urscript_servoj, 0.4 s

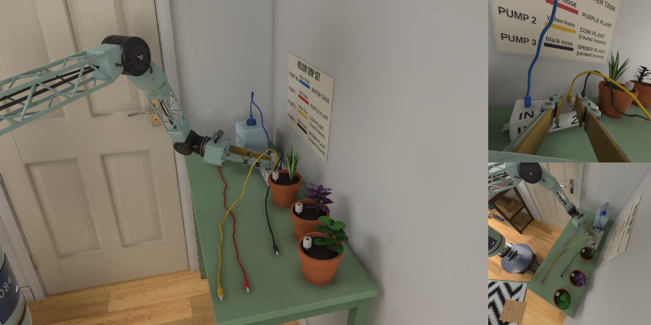R joints -48 79 75 -101 73 -26, 932 520 79, 89 -42 -18, -43 -90 -1, 30. Torso joints 232. Camera 572 -754 776, 19 86 -47, 97 -22 -3
servoj([-0.8328, 1.3729, 1.3132, -1.7596, 1.2742, -0.4461])
rq_move(211)
set_torso([0.232])

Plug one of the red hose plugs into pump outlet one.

servoj([-0.8915, 1.2533, 1.3326, -1.4323, 1.1495, -0.4594])
